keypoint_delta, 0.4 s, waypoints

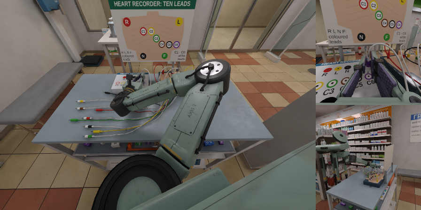R -98 362 527, 25 4 97, 97 -2 -25, 11. Base. Camera 1343, 0 76 64, 100 0 0

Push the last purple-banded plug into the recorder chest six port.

R501502502511501498490502503 B500500500
